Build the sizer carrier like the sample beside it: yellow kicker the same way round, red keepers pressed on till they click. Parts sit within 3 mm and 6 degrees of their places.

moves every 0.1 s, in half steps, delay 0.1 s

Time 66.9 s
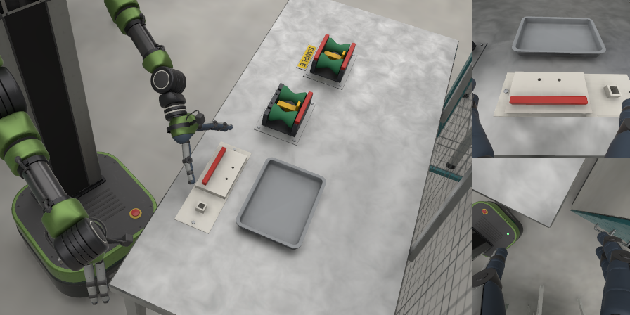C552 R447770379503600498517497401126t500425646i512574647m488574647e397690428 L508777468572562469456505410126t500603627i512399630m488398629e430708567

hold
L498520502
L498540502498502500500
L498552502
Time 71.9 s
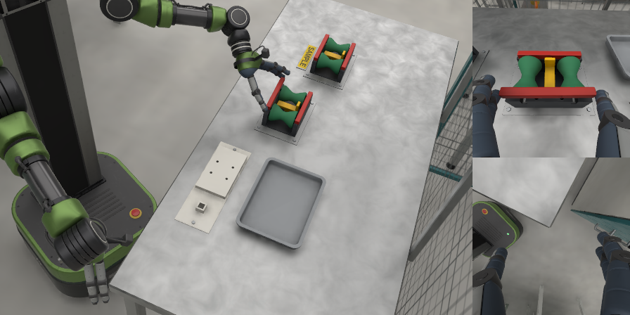C552 R447770379503600498517497401126t500425646i512574647m488574647e397690428 L552772530572561468456505410126t500575646i512415642m488421644e439711548

L496508499
L496512499
L498512500
L498510500
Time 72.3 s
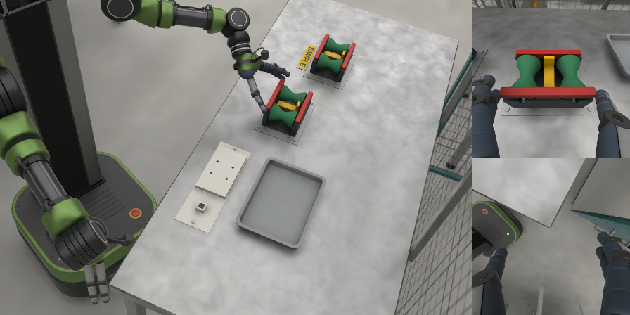C552 R447770379503600498517497401126t500425646i512574647m488574647e397690428 L552773530573561467455506411126t500575646i512415642m488421644e439711548

hold
hold
hold
L498504500t500493503m500510504
L498506500t500498501m500503502
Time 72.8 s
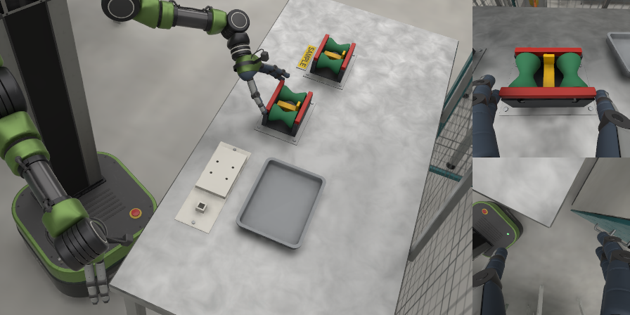C552 R447770379503600498517497401126t500425646i512574647m488574647e397690428 L552774530573561467455505411126t500575646i512415642m488421644e439711548

L498506500t500501500i500499500m500499500
Lt500502499i500498499m500498499
L498500502t500503498i500496497m500498498
L498498502t500504497i500496496m500497497
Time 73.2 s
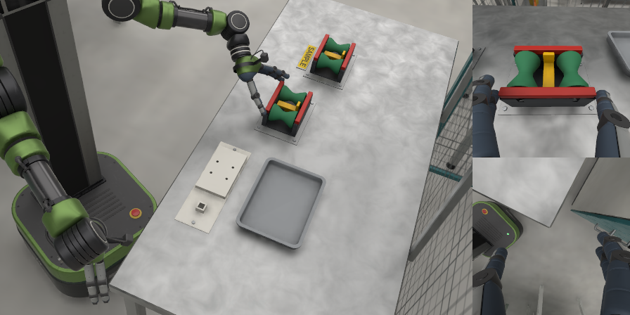C552 R447770379503600498517497401126t500425646i512574647m488574647e397690428 L552776530573561467455505411126t500576646i512414641m488418643e440711548

L500490502t500509494i500497497m500494495
L503482504502498500500i500501500m500497498
L505476503504498499500i500503501m500499500
L505476503504498499500m500501501
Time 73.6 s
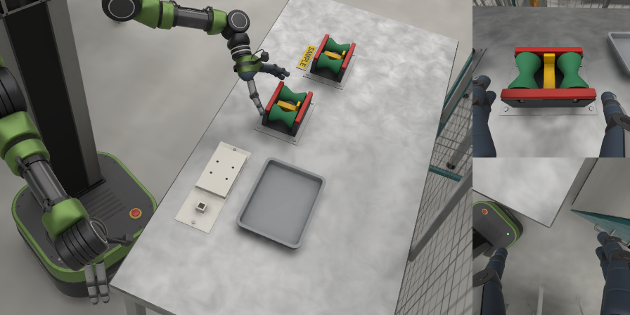C552 R447770379503600498517497401126t500425646i512574647m488574647e397690428 L552774530573561468455506411126t500584641i512411638m488414639e440711548

L503480504504498499500i500502501
hold
Lm500501500
Li500501500
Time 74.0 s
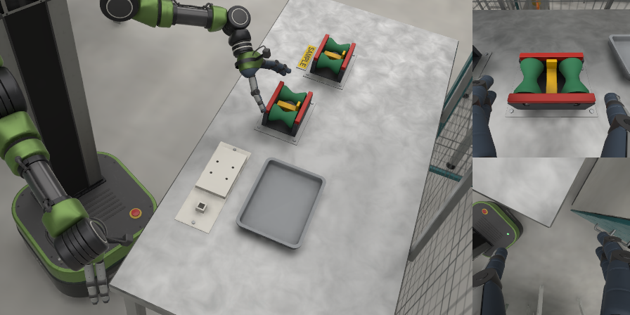C552 R447770379503600498517497401126t500425646i512574647m488574647e397690428 L553771530573561470457508410126t500586639i512414640m488415640e438711548

hold
Lt500494503i500505503m500504502
Lt500486506i500511506m500511506
Li500511506m500510506
Li500510504m500509504
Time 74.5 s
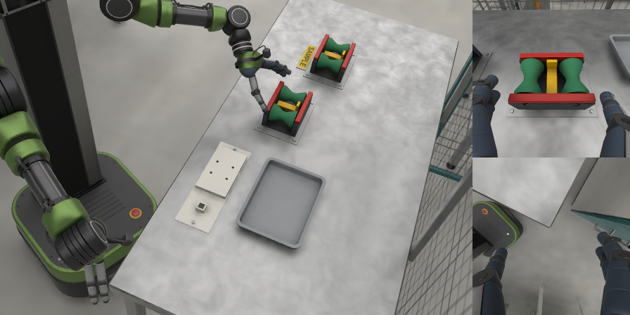C552 R447770379503600498517497401126t500425646i512574647m488574647e397690428 L553771530573561470457508410126t500577643i512421644m488421643e438711548

Lt500492501i500509502m500509502
Li500512501m500513501
Lt500494500i500506500m500506500
Lt500495500i500505500m500505500
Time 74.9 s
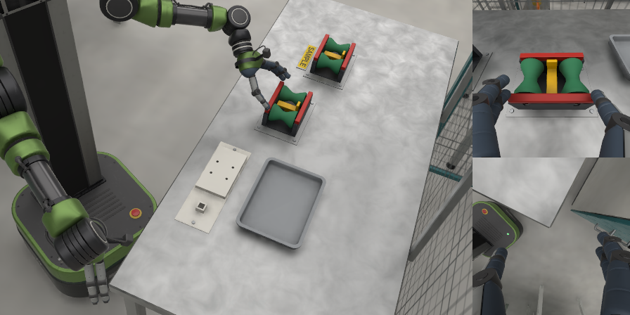C552 R447770379503600498517497401126t500425646i512574647m488574647e397690428 L553771530573561470457508410116t500568645i512435647m488435647e438711548

Lt500496501
Lt500489502i500508502m500509502
Lt500496501i500503501m500503501
L500502500t500489501i500508501m500508501
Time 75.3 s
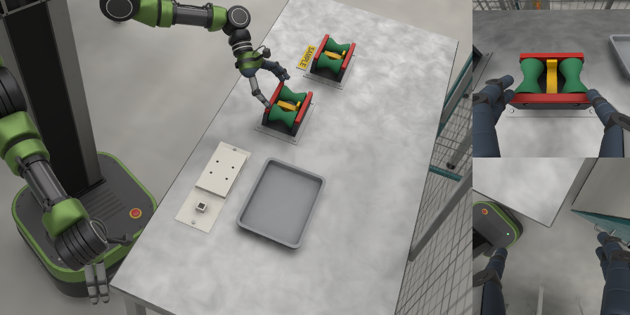C552 R447770379503600498517497401126t500425646i512574647m488574647e397690428 L553771530573561470457508410102t500559647i512440647m488440647e438711548

L500506500500502502500t500504499i500498499m500497499
L500512500m500497499
L498518500t500508498
L496524501t500507498
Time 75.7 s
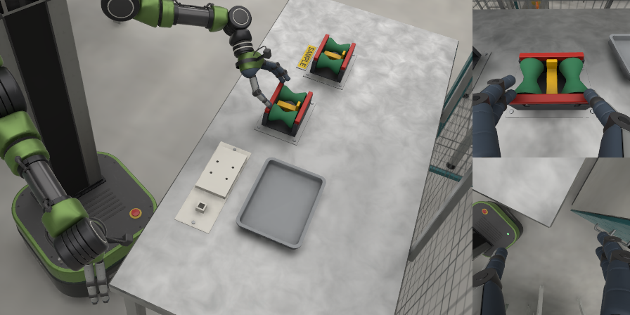C552 R447770379503600498517497401126t500425646i512574647m488574647e397690428 L554772530573561469456508411101t500558647i512440647m488440647e439711548

L496530499t500508498m500497499
L496534499
L496538499t500509499
Lt500510498
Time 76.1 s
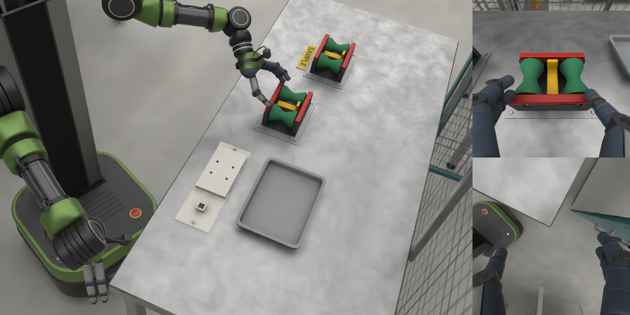C552 R446770379503600498517497401126t500425646i512574647m488574647e397690428 L554772531574560469456507411102t500559646i512439647m488440646e441711548

Lm500497500
L495526497t500511498
L495514497m500496501
L495502497t500512498
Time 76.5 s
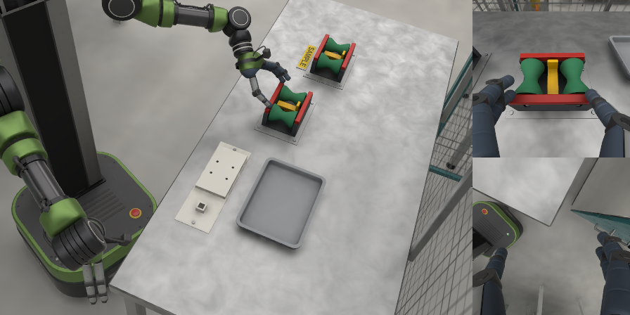C552 R446770379503600498517497401126t500425646i512574647m488574647e397690428 L554772531574560469456507411103t500559646i512439647m488440646e441711549

L495494497
L496492499t500508498m500496500
Lt500497501i500501500m500499500
Lt500484503i500508501m500509501
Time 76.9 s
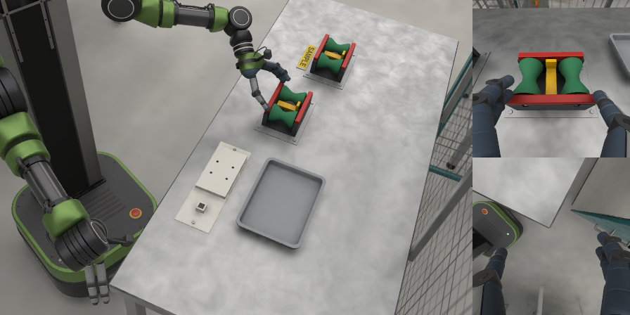C552 R447770378503600498517497401126t500425646i512574647m488574647e397690428 L554772530572562470456508411116t500571644i512439647m488436647e439711548

Lt500475504i500515502m500517502
Lt500473502i500518501m500520501
Lt500506499i500493499m500495499
L500502500500498498500
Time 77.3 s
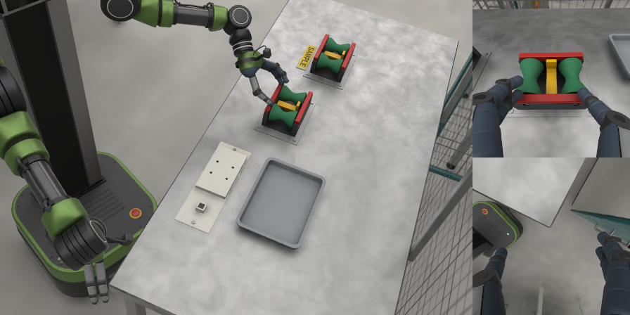C552 R447770379503600498517497401126t500425646i512574647m488574647e397690428 L553771530572562470456508411075t500545648i512454648m488453648e439711548

L498506502502498498500t500516498
L496512503
L496516503
L496524501
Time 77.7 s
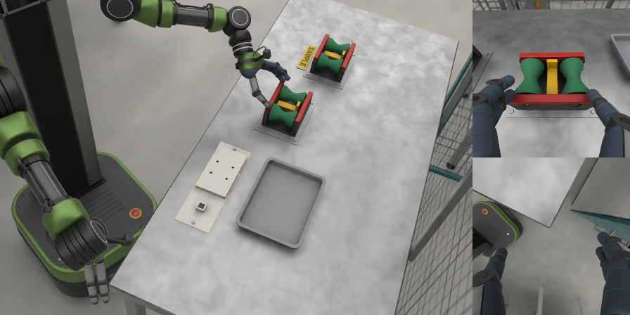C552 R447770379503600498517497401126t500425646i512574647m488574647e397690428 L554772530573561470457509410106t500562646i512439647m488439647e439711548

L496530501
L496536501t500501500
L496542501
Lm500499500
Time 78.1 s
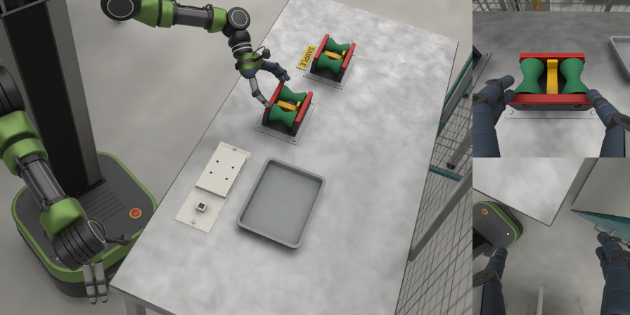C552 R446770379503600498517497401126t500425646i512574647m488574647e397690428 L554772530574559469457507410106t500562645i512439647m488439647e440711548

L496540501
L496528501t500502500
L496514501
L496502499
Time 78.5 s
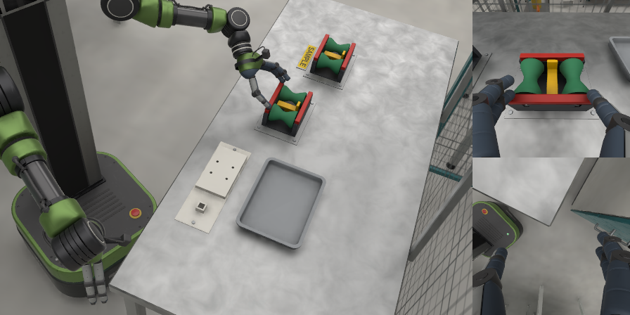C552 R446770379503600498517497401126t500425646i512574647m488574647e397690428 L554772530574559469457507410106t500562645i512439647m488439646e440711548

L496494499
L496492501m500499500
hold
hold
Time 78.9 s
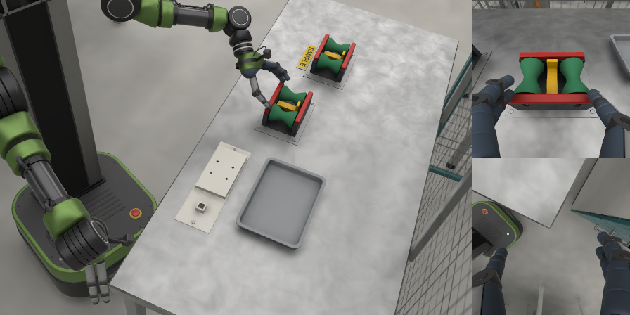C552 R448770379503600498517497401126t500425646i512574647m488574647e397690428 L554772530573562470457508410108t500563646i512439647m488438647e439711548

L496496501t500499500
hold
Lt500504500i500495500m500496500
Lt500513499i500486499m500487499
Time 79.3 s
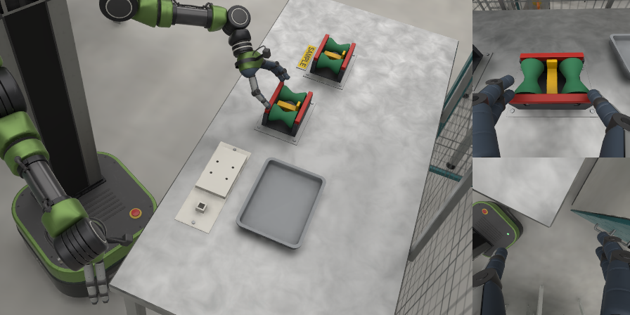C552 R447770379503600498517497401126t500425646i512574647m488574647e397690428 L553771530573561471457509410108t500563645i512439647m488438647e438711548

L500498500t500520494i500479494m500480494
Lt500518494i500482494m500482494
L498500500498500500500t500511495i500489495m500489495
L494510499496500501500
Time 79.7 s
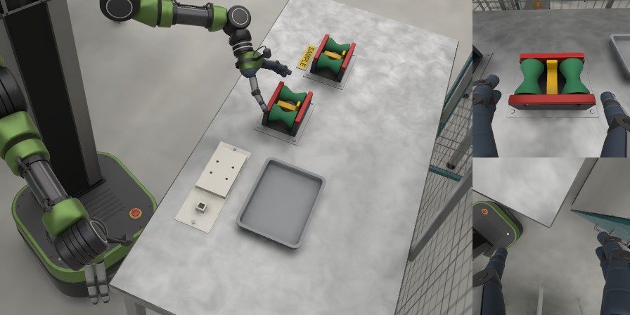C552 R447770379503600498517497401126t500425646i512574647m488574647e397690428 L553771530573562471457509410126t500583641i512418642m488418642e438711548

L491522497492502503500
L491526497
L496522499
L496514501
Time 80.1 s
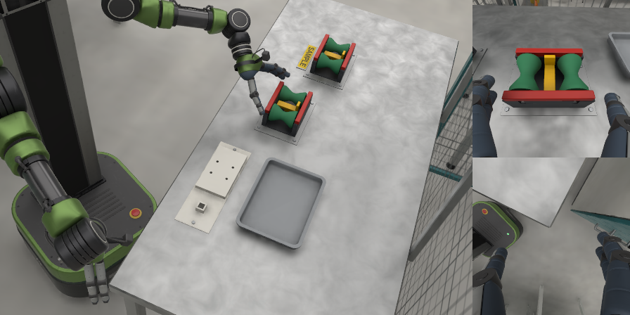C552 R447770379503600498517497401126t500425646i512574647m488574647e397690428 L552774530572562468456505410126t500586639i512416641m488415640e440711548

hold
hold
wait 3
Lt500494504i500506504m500506504
hold
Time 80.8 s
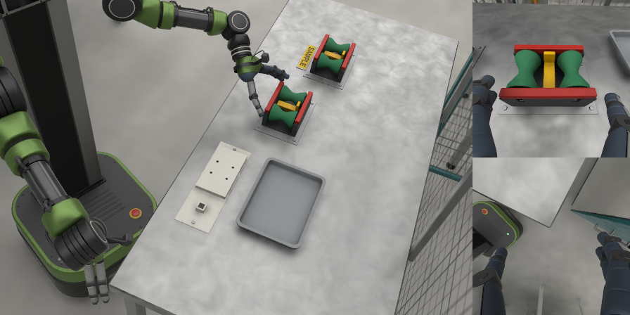C552 R447770379503600498517497401126t500425646i512574647m488574647e397690428 L552776530572562468456505410126t500586639i512416641m488415640e440711548

Lt500494504i500507504m500506504
Lt500498501i500503501m500503501
Lt500496502i500504501m500505502
Lt500494502i500504501m500507502
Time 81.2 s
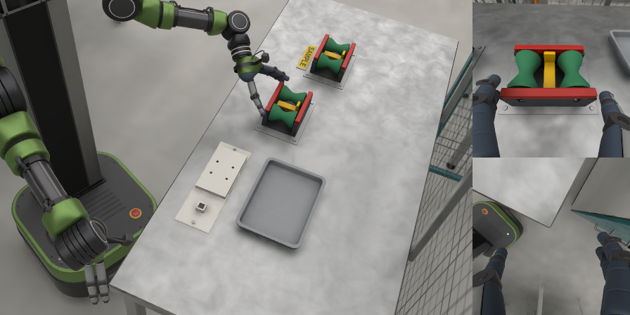C552 R447770379503600498517497401126t500425646i512574647m488574647e397690428 L552776530572562468456505410126t500580643i512422645m488419643e440711548

Lt500494502
L498496500t500492503i500506503m500509504
L498494500i500506503m500510505
Lt500496502i500503502m500509504
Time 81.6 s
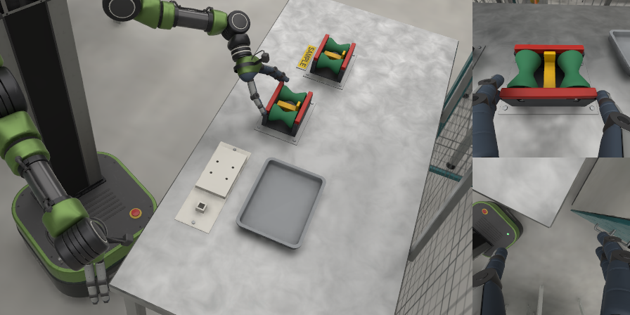C552 R447770379503600498517497401126t500425646i512574647m488574647e397690428 L552776530572562468456505410126t500575645i512426646m488420643e440711548

Lt500498502m500508504
Lt500499501i500499500
Li500498500m500507504
Lm500506503
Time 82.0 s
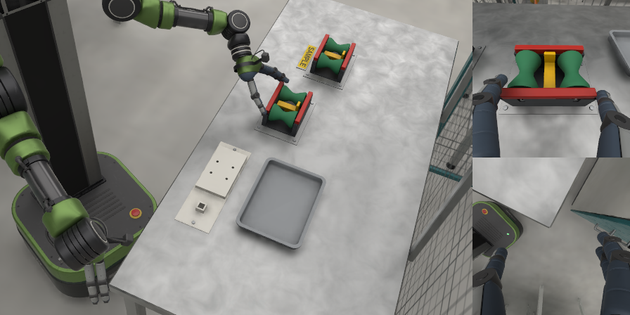C552 R447770379503600498517497401126t500425646i512574647m488574647e397690428 L552775530572562468456505410126t500576645i512428648m488420644e440711548

Lt500499500i500500499m500503501
Lt500500501i500502500m500500499
L500488500t500502499i500500499m500499499
L500470500t500503499i500497499m500498499
L494454501t500504497i500495498m500496498
L487442504t500510493i500487493m500492494
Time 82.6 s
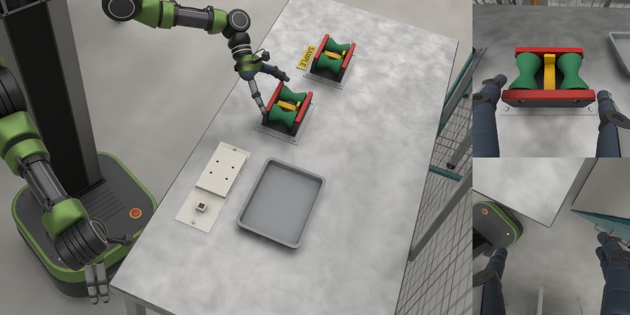C552 R447770379503600498517497401126t500425646i512574647m488574647e397690428 L552774530572562468456505410126t500578645i512428647m488419643e439711548

L473432511t500517488i500480488m500484489
L456420518t500521484i500474484m500481487
L445422522t500516488m500486490
L443436522i500489492
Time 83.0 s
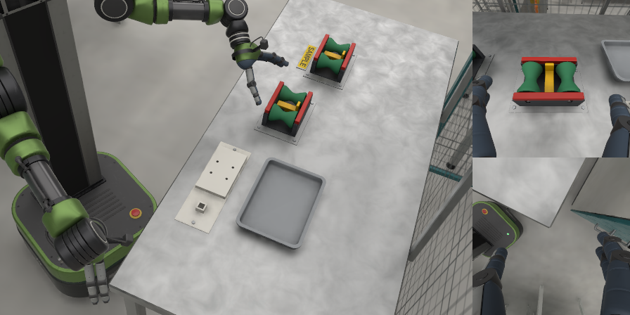C552 R447770379503600498517497401126t500425646i512574647m488574647e397690428 L549763531572562468456505410126t500594634i512409637m488404634e434711547

L455458518
hold
L491492506
hold
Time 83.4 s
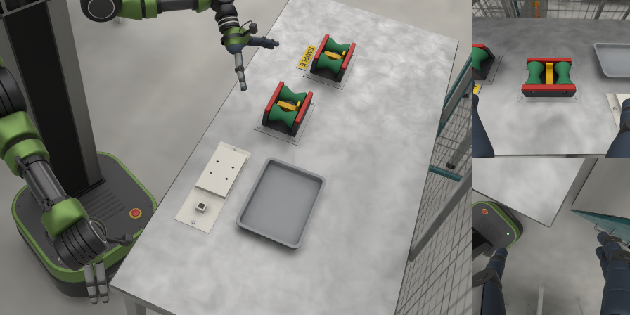C552 R447770379503600498517497401126t500425646i512574647m488574647e397690428 L541754534572562468456505410126t500603627i512398629m488398629e426709544

hold
hold
hold
hold
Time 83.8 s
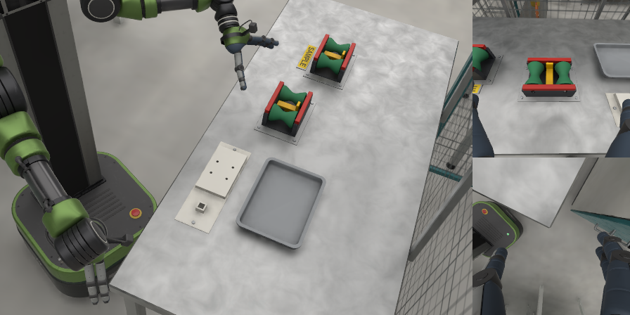C552 R447770379503600498517497401126t500425646i512574647m488574647e397690428 L541754535572562468456505410126t500603627i512398629m488398629e426709544

hold
hold
hold
hold
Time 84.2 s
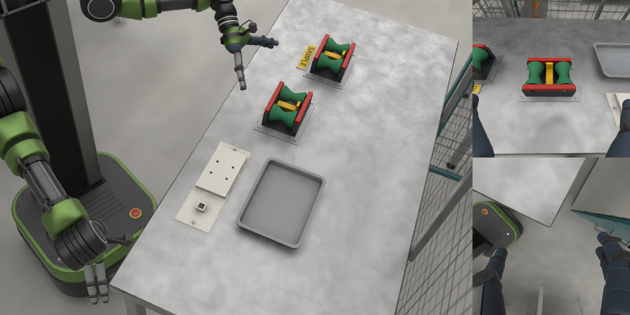C552 R447770379503600498517497401126t500425646i512574647m488574647e397690428 L541754535572562468456505410126t500603627i512398629m488398629e426709544

hold
hold
hold
hold
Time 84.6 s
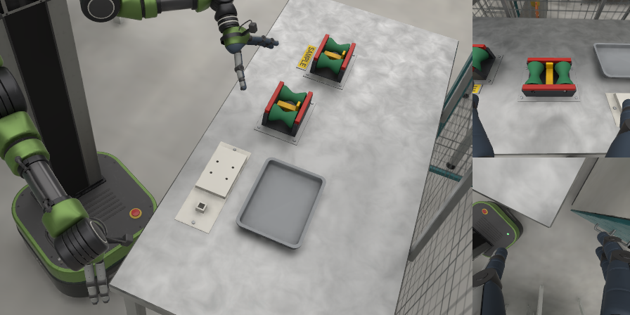C552 R447770379503600498517497401126t500425646i512574647m488574647e397690428 L541754535572562468456505410126t500603627i512398629m488398629e426709544

done
